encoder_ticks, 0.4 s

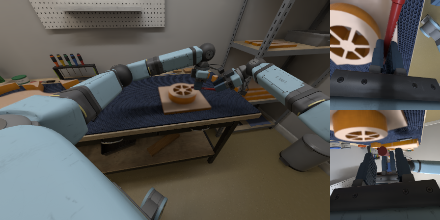R joints 82 -4 -73 38 -60 81 -81, 726 129 165, -33 70 -63, -89 -46 -5, 36. L joints 80 32 -71 83 80 -104 -14, 681 217 154, -2 2 -100, -89 -46 1, 9. Torso joints 235. Camera 136 49 462, 61 43 -66, 58 -81 0
2984,2000,1220,2477,1368,2974,1128,36,2957,2415,1243,2996,2958,861,1886,9,235

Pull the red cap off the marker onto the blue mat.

2980,1989,1216,2476,1364,2967,1128,36,2957,2416,1244,2996,2958,861,1886,0,235
